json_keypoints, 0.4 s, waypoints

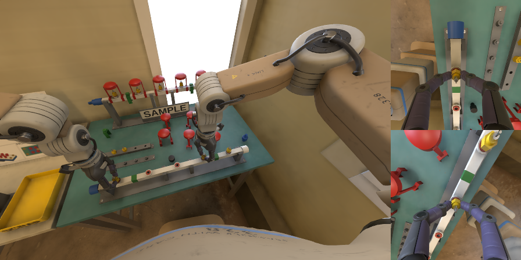R 364 -87 110, 0 0 -100, -86 -51 0, 13, tips 0 -15 146, 0 15 146. L 318 255 109, -1 0 -100, 99 17 -1, 12, tips 0 15 146, 0 -14 145. Base. Camera 97 -10 587, 65 -10 -75, -15 -99 0
{"right": {"points": [364.5, -86.7, 229.6, 378.5, -78.5, 109.6, 350.1, -95.1, 109.6], "thumb": [0.0, -14.7, 145.7], "index": [0.0, 14.8, 145.9]}, "left": {"points": [318.5, 255.4, 229.1, 333.7, 257.9, 109.0, 301.6, 252.5, 109.2], "thumb": [0.0, 15.3, 145.8], "index": [0.0, -13.8, 145.2]}, "base": [0.0, 0.0, 0.000]}

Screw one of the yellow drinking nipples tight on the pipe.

{"right": {"points": [364.5, -86.5, 230.0, 374.1, -90.9, 110.0, 354.7, -82.5, 110.0], "thumb": [0.0, -1.2, 139.9], "index": [0.0, -1.9, 138.4]}, "left": {"points": [319.5, 254.6, 229.3, 326.3, 247.8, 109.3, 312.7, 262.4, 109.3], "thumb": [0.0, 3.2, 140.5], "index": [0.0, 3.8, 137.3]}}
